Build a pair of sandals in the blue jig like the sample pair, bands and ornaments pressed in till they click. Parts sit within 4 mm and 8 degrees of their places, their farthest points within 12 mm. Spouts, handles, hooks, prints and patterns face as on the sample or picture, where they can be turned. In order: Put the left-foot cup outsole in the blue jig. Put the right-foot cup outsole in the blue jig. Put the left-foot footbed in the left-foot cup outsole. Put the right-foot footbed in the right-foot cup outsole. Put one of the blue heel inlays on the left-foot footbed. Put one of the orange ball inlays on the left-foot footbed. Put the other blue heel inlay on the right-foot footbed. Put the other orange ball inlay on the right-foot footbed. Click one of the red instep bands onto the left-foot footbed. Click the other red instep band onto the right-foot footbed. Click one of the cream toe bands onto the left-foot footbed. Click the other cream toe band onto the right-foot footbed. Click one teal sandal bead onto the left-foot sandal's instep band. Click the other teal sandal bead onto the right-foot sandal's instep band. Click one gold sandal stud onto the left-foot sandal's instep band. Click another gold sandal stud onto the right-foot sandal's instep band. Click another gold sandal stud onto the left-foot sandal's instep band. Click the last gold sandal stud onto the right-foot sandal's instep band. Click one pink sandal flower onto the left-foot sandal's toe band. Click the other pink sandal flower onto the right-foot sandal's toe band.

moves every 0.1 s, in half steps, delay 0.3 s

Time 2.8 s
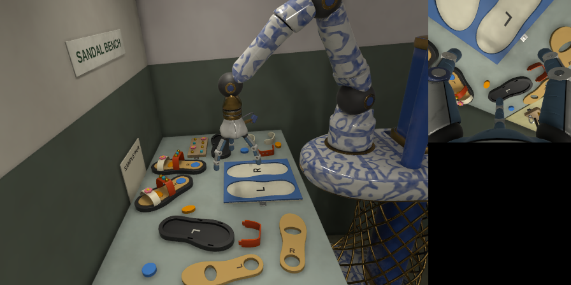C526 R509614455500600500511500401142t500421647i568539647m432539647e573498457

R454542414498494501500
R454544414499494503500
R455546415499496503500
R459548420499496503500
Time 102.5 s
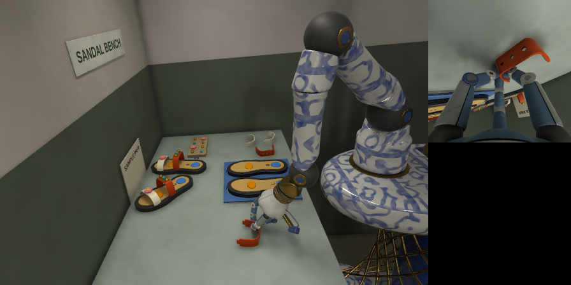C526 R521650419453585524412454491000t500493646i509505647m493503646e561516410

Re529508446
Re529510448
R498498500500502500500m519493488e528510454
R498492500e526504468
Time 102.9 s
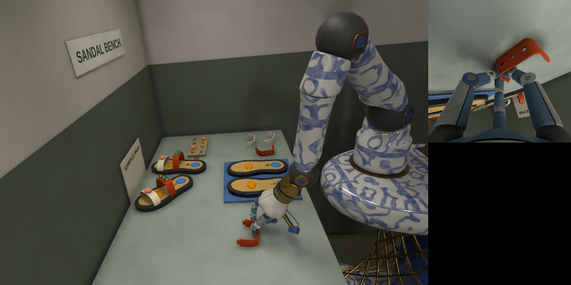C526 R521650419453585524412454490000t500493646i509505647m493503646e565517402

R501484504500500498500e524492485
R502464518500498488500e531468508
R503446534500496472500
R504450558497496452500
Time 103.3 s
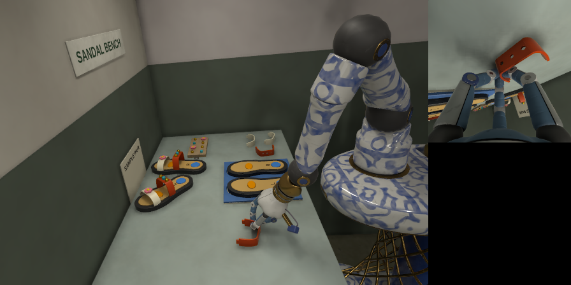C526 R521650419453585524412454491000t500493646i509505647m493503646e571518393

R507464578494494438500
R506476588492494430500t501514492i479486485m519494489
R507480594492492428500
R507484594492492428500
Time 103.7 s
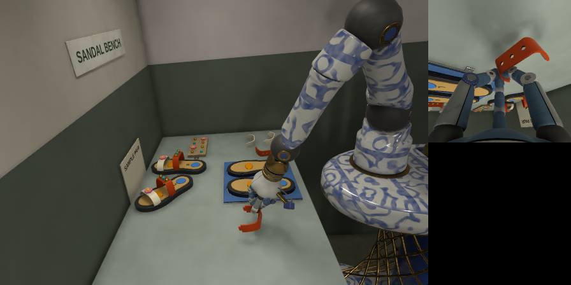C526 R523640428476595521403478488000t500493646i509505647m493503645e577511397

R509486592490494429500
R509488592486494429500
R509490592485494431500e405600572
R509494592484494429500
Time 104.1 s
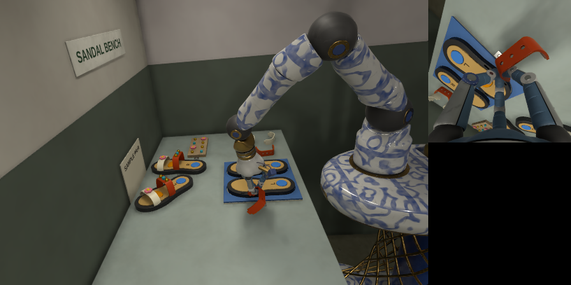C526 R526635448526595516406528482000t500493646i509505647m494504646e562516407

R510500587485496431500
R510514575486498441500
R508526559488498455500
R506522531493498475500t501513492i478486484m519495488
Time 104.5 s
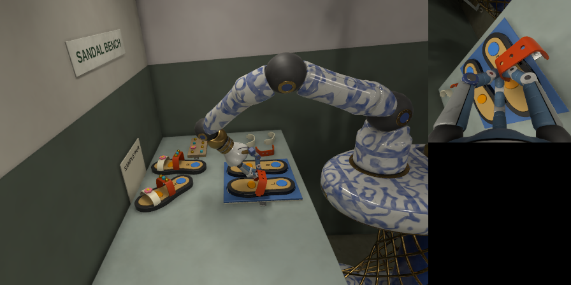C526 R529632467569571509432569473000t500493646i509505647m494504646e542537423

R503510510
hold
hold
hold
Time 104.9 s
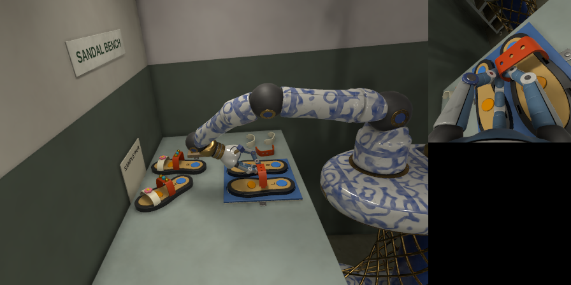C526 R530635477586551505453582468000t500493646i509505647m494504646e534558437

Rt501513493
R500504500500504502500t501513493m518495489
R498514502501508504500t501513493
R498520502503508504500t501513492i478486483
R498520500t501513492
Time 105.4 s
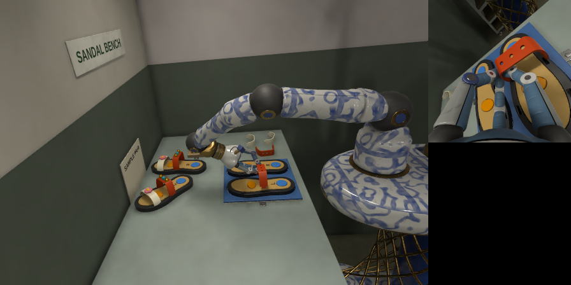C526 R531635477586551505453582468000t500493646i509505647m494504646e534559437

R500516500500502502500t501513492m518496489
Rt501513492
Rt501513493
Rt502512493
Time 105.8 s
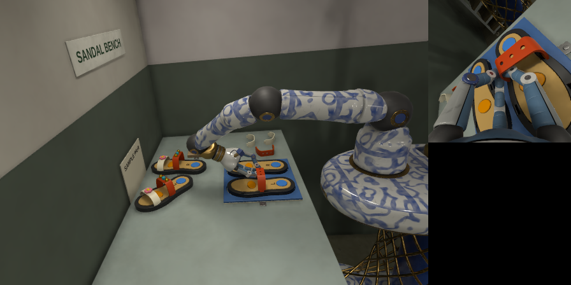C526 R530639477585552502450582471000t500493646i509505647m494504646e534561439

R500500500t502512493
Rt501506497i488492493m510498495
Rt500501500i499500500m501500500
Rt500499500i501500500m499500500
Rt500499499i501500499m499501499
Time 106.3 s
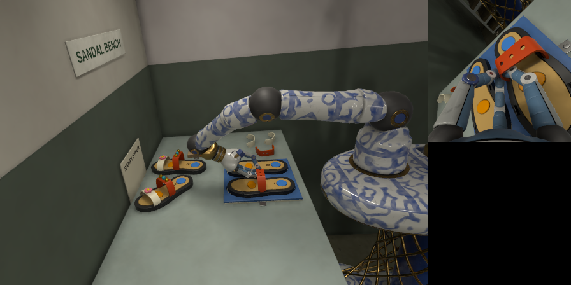C526 R530640477585553502450581471000t500493646i509505647m494504646e534561440

Rt500498499i501500499m499501499
Rt500497499i501501499m498502499
Rt500491500i506504499m492505500
Rt500492501m493505501
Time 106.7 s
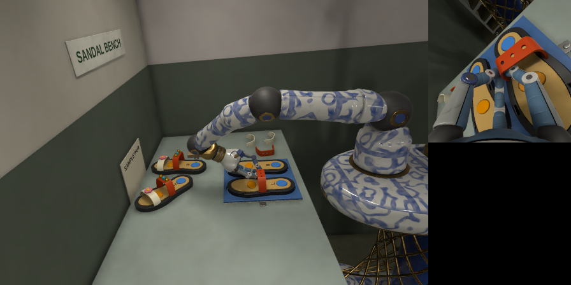C526 R530640477585553502450581471005t500491646i511506647m492504646e534561440

Ri504502500
Ri501500500
R492498501
R480494501t500499500
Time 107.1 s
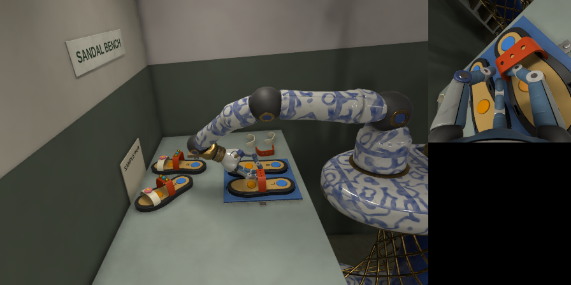C526 R530640477585553502450581471019t500483646i516509646m486508646e534561440

R472492502
R468494500
R478480499499500504500t500504500i496498500m503498500
R494454497497500510500
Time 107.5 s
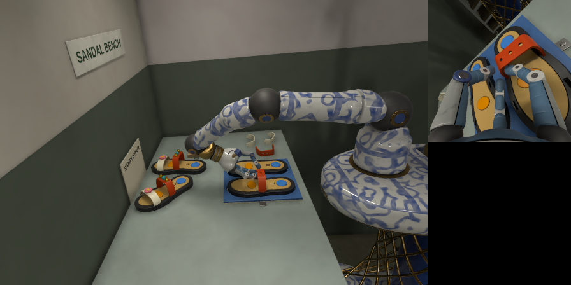C526 R527639477585553502450581471021t500482646i517509646m485509646e533562441

R505442493497498521500t500504500i496498500m504497500e514412468
R511452490496496529500t500504500i496498500m504497500
R514468488495496535500t500502500i498499500m502499500
R514480488495496537500t500506497i492496496m507496496
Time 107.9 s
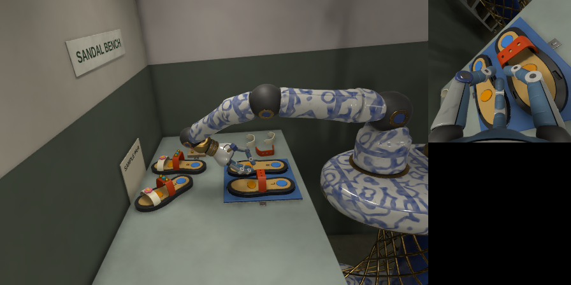C526 R524634477583556501447579470016t500484646i514508646m486508646e534560442

R514486488495496537500t500501500i498499500m502499500
R514490486495494537500t500505498i493496496m507496496
R514494486495494537500t500512494i485491490m515491490
R514496488497494537500t500499502i502501502m498501502
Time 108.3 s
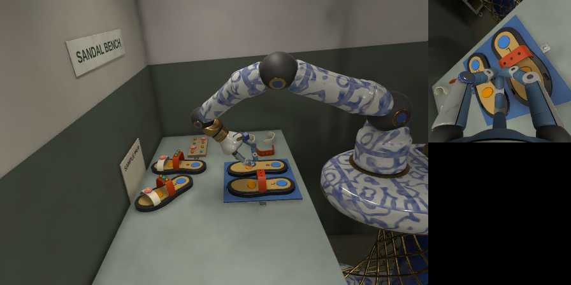C526 R526627475564577501428560465004t500490645i508505645m492505645e541538434

R514498488497494537500t500499501i500500501m500500501
R514498486497496539500i499500500m501500500
R514500486497496539500t500499500i501501501m498501501
R514504488499494536500t500499501
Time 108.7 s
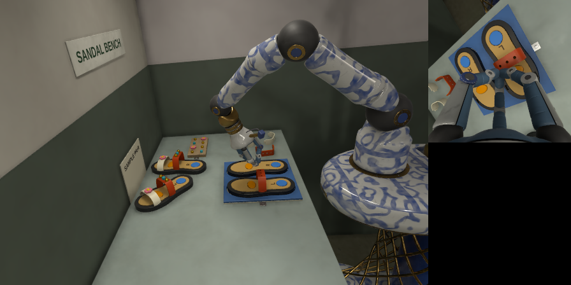C526 R529627472540592500416537460001t500491646i507504645m493504645e551520432

R514512488499494534500i502501501
R513520488498494533500
R509524493499496522500e518486516
R504526497499498510500
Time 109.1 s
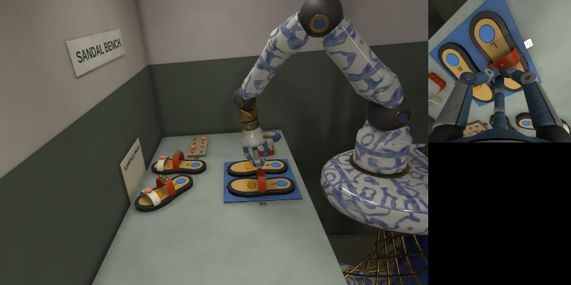C526 R531628469513599500411511456004t500490646i508505646m491505646e564507433

R500526500
R500528500500500500500
R500532500
Rm500500501
